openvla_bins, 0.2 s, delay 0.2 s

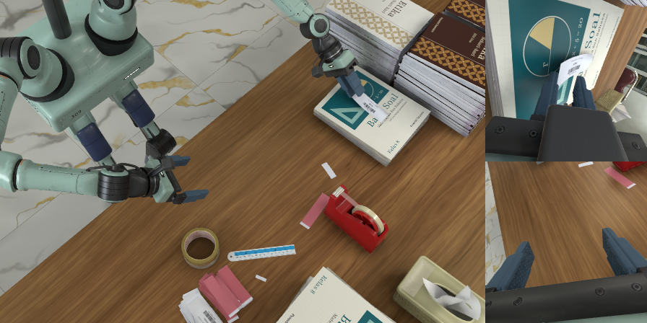R -123 40 1344, 71 -5 70, 47 78 -42, 94. L 322 -201 1547, 57 74 36, 51 3 -86, 24. Camera 1340, 0 -48 -88

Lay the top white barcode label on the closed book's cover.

128 128 128 128 128 128 255 111 101 110 128 127 128 105
